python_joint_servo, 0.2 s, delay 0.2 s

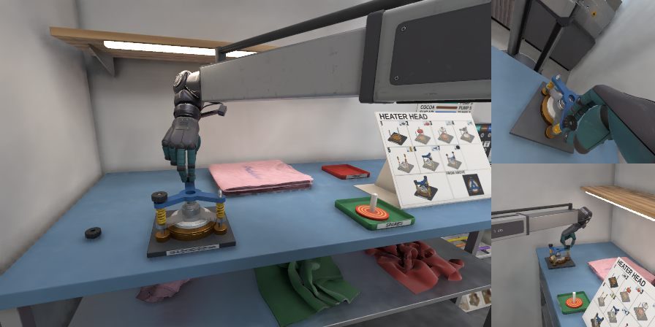R joints -34 87 324 26 -113 -133, 610 454 116, 2 2 -100, -99 15 -2, 21, tips 15 30 122, 23 66 123, 6 65 122, -8 29 64, -17 31 56. Torso joints 715. Base. Camera 68 422 291, 95 -18 -26, -18 -98 2
arm.servo_j([-0.589, 1.527, 0.324, 0.460, -1.965, -2.327])
arm.gripper.move(0.021)
arm.move_thumb(0.015, 0.030, 0.122)
arm.move_index(0.023, 0.066, 0.123)
arm.move_middle(0.006, 0.065, 0.122)
arm.move_ring(-0.008, 0.029, 0.064)
arm.move_little(-0.017, 0.031, 0.056)
torso.move(0.715)
base.move(0.000, 0.000, 0.000)

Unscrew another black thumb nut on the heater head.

arm.servo_j([-0.590, 1.527, 0.324, 0.460, -1.967, -2.324])
arm.gripper.move(0.006)
arm.move_thumb(0.015, 0.042, 0.118)
arm.move_index(0.023, 0.060, 0.122)
arm.move_middle(0.006, 0.060, 0.121)
arm.move_ring(-0.008, 0.029, 0.062)
arm.move_little(-0.016, 0.031, 0.057)
